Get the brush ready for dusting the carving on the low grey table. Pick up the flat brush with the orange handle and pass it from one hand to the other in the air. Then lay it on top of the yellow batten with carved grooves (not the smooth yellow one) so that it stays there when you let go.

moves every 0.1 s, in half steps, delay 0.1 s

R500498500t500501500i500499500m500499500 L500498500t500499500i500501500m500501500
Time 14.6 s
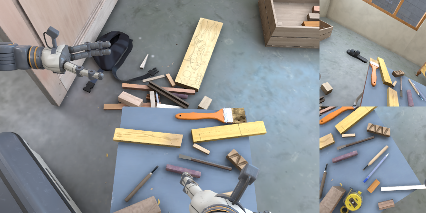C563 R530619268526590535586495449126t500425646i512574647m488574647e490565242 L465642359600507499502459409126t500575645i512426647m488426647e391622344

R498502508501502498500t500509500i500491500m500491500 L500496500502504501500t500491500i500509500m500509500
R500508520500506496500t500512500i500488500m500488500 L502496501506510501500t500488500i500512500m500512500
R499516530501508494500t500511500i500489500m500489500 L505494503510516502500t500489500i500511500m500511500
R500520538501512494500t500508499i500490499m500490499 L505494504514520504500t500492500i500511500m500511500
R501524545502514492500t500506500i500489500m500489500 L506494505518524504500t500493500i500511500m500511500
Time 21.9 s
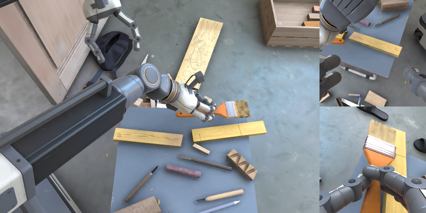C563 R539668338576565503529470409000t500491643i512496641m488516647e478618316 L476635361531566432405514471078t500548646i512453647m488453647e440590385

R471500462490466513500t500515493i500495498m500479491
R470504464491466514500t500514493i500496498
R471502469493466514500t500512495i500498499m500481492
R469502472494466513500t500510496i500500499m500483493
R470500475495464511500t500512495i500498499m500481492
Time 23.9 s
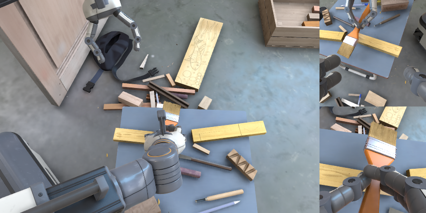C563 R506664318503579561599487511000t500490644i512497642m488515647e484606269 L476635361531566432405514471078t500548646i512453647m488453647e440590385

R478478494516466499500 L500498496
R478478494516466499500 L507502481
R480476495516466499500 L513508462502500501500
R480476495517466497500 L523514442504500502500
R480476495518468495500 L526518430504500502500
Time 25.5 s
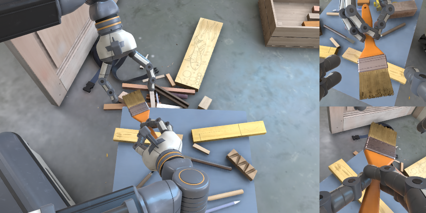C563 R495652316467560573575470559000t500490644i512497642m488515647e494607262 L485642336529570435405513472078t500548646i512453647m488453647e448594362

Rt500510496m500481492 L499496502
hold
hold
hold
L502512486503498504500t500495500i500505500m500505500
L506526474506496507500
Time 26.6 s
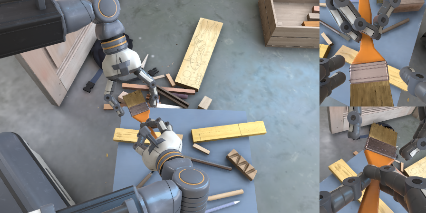C563 R495652316467560573575470559000t500489645i512497642m488515647e494607262 L487652330527574439405510470063t500540645i512460647m488460647e450600355

Lt500502500i500499500m500499500
Lt500502500
hold
Lt500495500i500505500m500505500
L500500500t500488500i500512500m500512500
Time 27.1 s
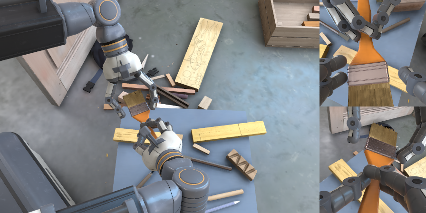C563 R495652316467560573575470559000t500489645i512497642m488515647e494607262 L488653329527574439405510470063t500540645i512460647m488460647e450601354

L502502501t500488500i500512500m500512500
Lt500489500i500512500m500499500
Lt500494499i500504499m500506499
Lt500482493i500511496m500518495
Lt500472487i500519492m500530490
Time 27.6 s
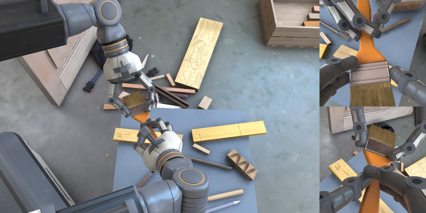C563 R495652316467560573575470559000t500489645i512497642m488515647e494607262 L488653329527574439405510470041t500529645i512475646m488465647e451602354

Lt500472487i500518493m500531490
Lt500470487i500514496m500538488
Rt500512495i500497499m500480491 Lt500472489i500508499
Rt500515492i500495497m500477489
Rt500518491i500492496m500475488 Lm500541486
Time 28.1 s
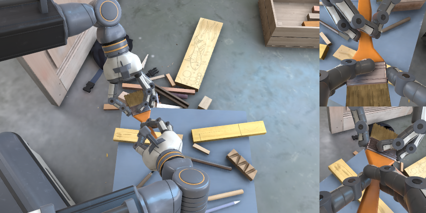C563 R495652316467560573575470559000t500490645i512497642m488515647e494607262 L488653329527574438405510470027t500524643i512495639m488463647e451601354

Rt500521489i500491495m500472486
Rt500524487i500489494m500470484
Rt500526484i500488492m500468482 Lt500474490i500500499m500539488
Rt500520489i500491495m500475488 Lt500475490i500499500m500538488
Rt500507497i500497498m500491497 Lt500476490
Rt500499500i500501500m500501500 Lt500477491i500498501m500536489
Rt500497500i500503500m500502500 Li500499501m500537488
Rt500496500i500504500m500502500
Rt500496500i500505500m500503499
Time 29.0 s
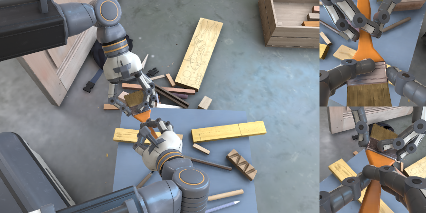C563 R495652316467560573575470559001t500489645i512496641m488518648e494607262 L488653329527574439405510470028t500524644i512495639m488463647e451601354

Rt500488501i500521504m500510499
Rt500489501i500523505m500511499 Lt500484495i500495502m500532491
Rt500491501i500520504m500506500 Lt500487497i500493503m500529493
Rt500496500i500511502m500499500 Lt500487496
R500496500t500498500i500506501 Lt500485495
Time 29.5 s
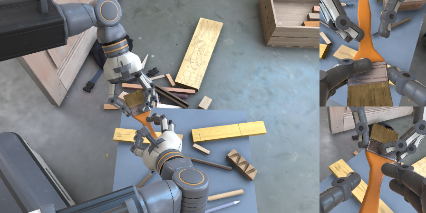C563 R495652316467560573575470559030t500476646i512518646m488528647e494607262 L488653329527574439405510470030t500525644i512491642m488464647e451601354

R502484496
R503468488 L499498497
R508456477 L497498496500494500500
R516452466 L494500495501486498500
R524456449 L490504493500480496500
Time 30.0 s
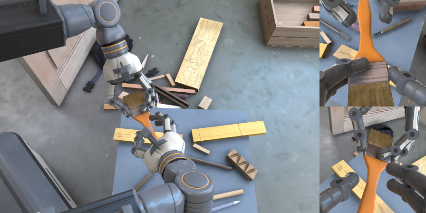C563 R496647313467560573575470559033t500475646i512524647m488525647e494602260 L488653329528574439406510469033t500526645i512488643m488465647e450602354

R530462437 L489506490500474496500
R530468435 L487508490500470496500
R528472440 L486510487498466495500
R523478451 L486510487498464495500
R518484462 L486510487498464495500
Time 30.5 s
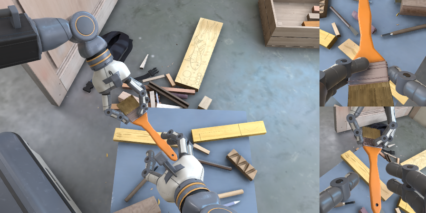C563 R504637297467560573575470559033t500475646i512524647m488525647e499595248 L485656327547572449418513444033t500526645i512488643m488465647e438604346

R509490480 L486508487501464494500
L486510487501464494500
R500498500 L486510487499464493500
L487514485498464495500
L487514485500464496500
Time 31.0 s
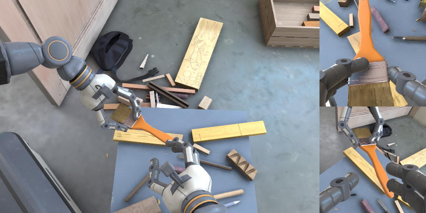C563 R506636293467560573575470559033t500475646i512524647m488525647e502594244 L482659324565569467442517421033t500526645i512487643m488465647e424607334

L486514487501464494500
L486518487499464493500
L488520488498466495500
L490522489500472496500
L492524489500478496500
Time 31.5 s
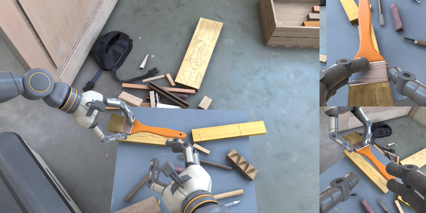C563 R506636293467560573575470559033t500475646i512524647m488525647e502594244 L479665321575565489470518406033t500526645i512487643m488465647e415612320

L493526492501484498500
L495526496500490500500
L498516499
hold
hold
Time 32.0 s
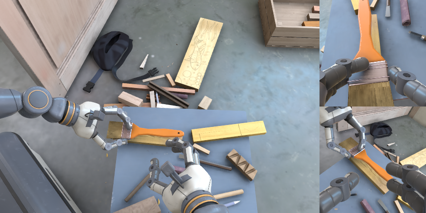C563 R506636293467560573575470559033t500475646i512524647m488525647e502594244 L478671320576564497480518404033t500526645i512487643m488465647e413617315

L500498500
hold
L500498500502504501500
L501500503502508501500
L504504506503512504500
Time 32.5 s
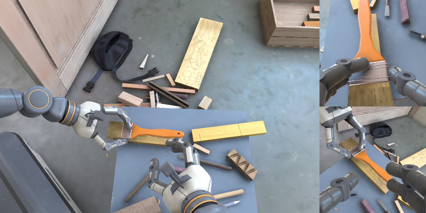C563 R506636293467560573575470559033t500475646i512524647m488525647e502594244 L478671320576565496479518404033t500526645i512487643m488465647e413617315

L504510506503514504500
L503518504503512504500
L501524503501508503500
L500522500
L500514500
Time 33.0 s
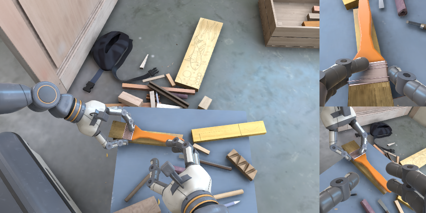C563 R506636293467560573575470559033t500475646i512524647m488525647e502594244 L479676321573567489469519407033t500526645i512487643m488465647e416620319

L500506500
hold
hold
Rt500496500i500504500m500504500 L498496499t500488497m500521495
Rt500487500i500513500m500512500 Lt500496499m500507499
Rt500482500i500518500m500518500 L500496500t500501500i500499500m500499500
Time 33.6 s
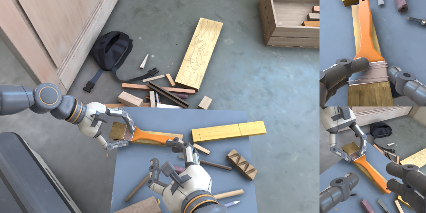C563 R506636293467560573575470559034t500474646i512525647m488525647e502594244 L479677321573567489469519407033t500526645i512487643m488465647e416622319

Rm500514500 Lt500502500i500498500m500498500
Lt500503500i500496500m500497500
Lt500504500i500495501m500496500
Lt500512500i500479503m500489500
L498496499t500519500i500470503m500483499
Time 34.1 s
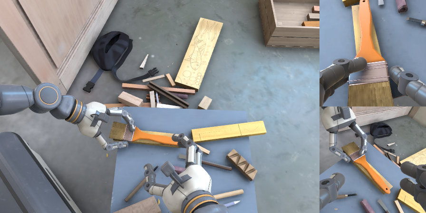C563 R506636293467560573575470559069t500456646i512542647m488542647e502594244 L479677321573567489469519407040t500530645i512484643m488461647e416622319

L496484500i500474502m500488499
L495468502i500484500m500496499
L497450501i500493500m500503500
L503440499m500505500
L512434497i500498500
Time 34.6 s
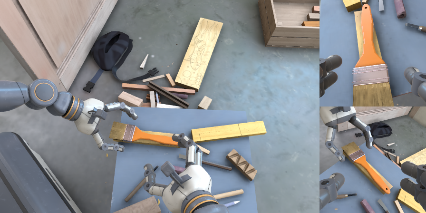C563 R506636293467560573575470559069t500456646i512542647m488542647e502594244 L479673321573567489469519407080t500548645i512455646m488448647e415617319

L523436498m500502500
L526444497i500499500
L521456497
L512474497
L504490500
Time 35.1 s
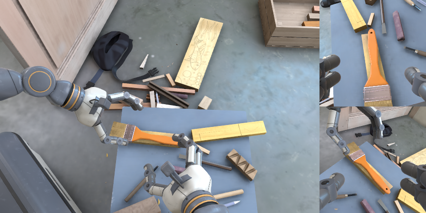C563 R506636293467560573575470559069t500456646i512542647m488542647e502594244 L483657320573567489469519407079t500549645i512452646m488452647e418605318

L500498500
hold
hold
hold
hold
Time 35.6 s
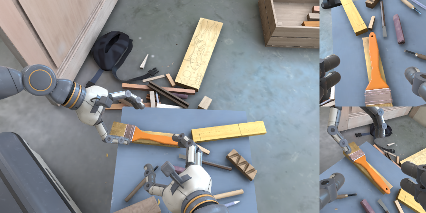C563 R506636293467560573575470559069t500456646i512542647m488542647e502594244 L484656320573567489469519407079t500549645i512452646m488452647e418604318

hold
hold
hold
hold
hold
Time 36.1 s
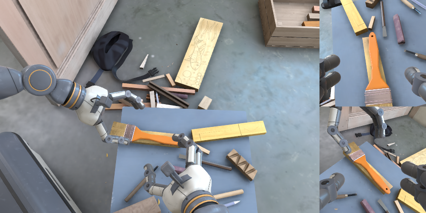C563 R506636293467560573575470559069t500456646i512542647m488542647e502594244 L484656320573567489469519407079t500549645i512452646m488452647e418604318

done
